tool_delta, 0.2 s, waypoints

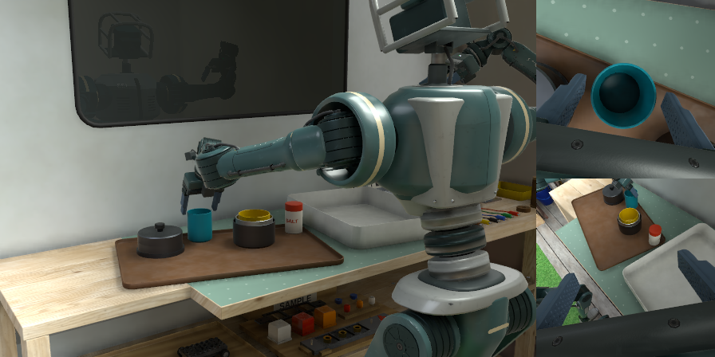R 438 66 1562, -82 57 2, -2 -7 100, 110. L -202 417 1618, -22 88 41, 89 0 46, 85. Base. Camera 1338, 0 20 98, 100 0 0

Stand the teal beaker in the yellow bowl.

R500500500 L499500502 B500500500
